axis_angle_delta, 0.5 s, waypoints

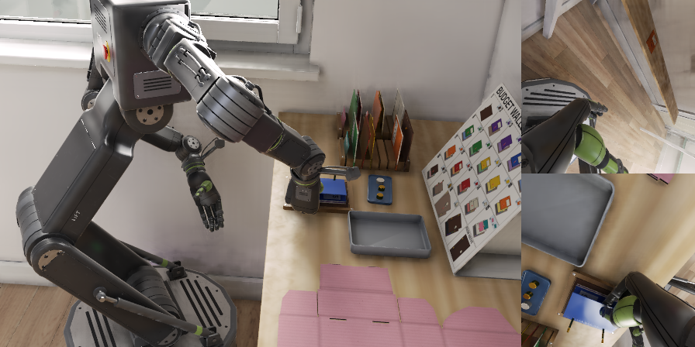R 331 -334 818, 59 71 -37, -28 -25 -93, 0, tips 15 40 125, 16 54 126, 6 45 63, -11 43 56, -22 42 51. L 175 -23 607, -40 -91 -8, -52 16 84, 96, tips 15 12 123, 21 -106 124, 4 -106 125, -13 -107 122, -28 -104 102. Base. Camera -338 -1427 1616, 37 78 -51, 91 -41 3

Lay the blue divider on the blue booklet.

right position: -0.8 -1.8 1.5; rotation: -0.91 0.41 0.09 19.2; thumb: 0.0 -0.4 0.0; index: -0.1 0.4 -0.1; middle: 0.0 0.0 0.1; ring: 0.0 0.0 0.0; little: 0.1 -0.1 0.0
left position: 0.1 0.1 0.0; rotation: -0.04 -0.92 -0.40 0.1
base: 0.0 0.0 0.0
